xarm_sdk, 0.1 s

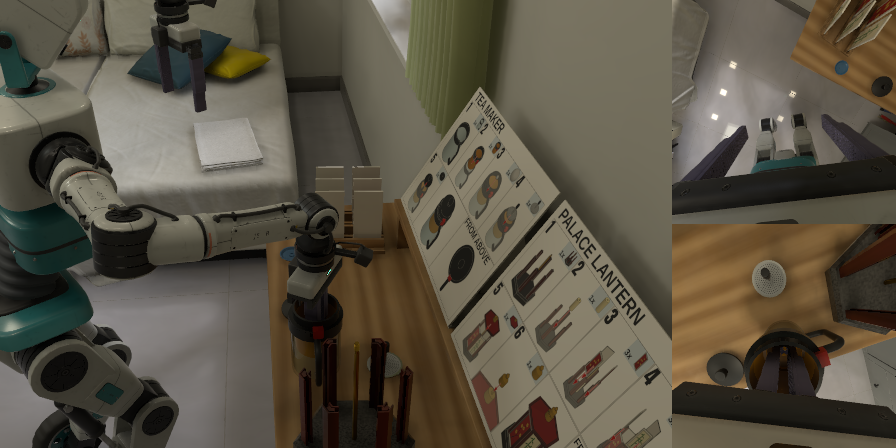R 288 -600 78, 0 0 -100, -90 -44 0, 13. L 370 -48 341, 0 0 -100, 0 -100 0, 128. Base. Camera -274 -1300 926, 54 63 -56, 76 -65 0
right.set_servo_cartesian([287.5, -599.7, 77.6, -180.0, 0.2, -64.0])
right.set_gripper_position(87)
left.set_servo_cartesian([369.9, -47.9, 340.6, 180.0, 0.0, 0.0])
left.set_gripper_position(850)
base.move(0.0, 0.0, 0.0)

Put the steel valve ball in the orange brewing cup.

right.set_servo_cartesian([287.5, -599.5, 77.6, -180.0, 0.2, -64.0])
right.set_gripper_position(186)
left.set_servo_cartesian([369.7, -48.0, 340.7, 180.0, 0.0, 0.0])
base.move(-0.2, 0.0, 0.0)
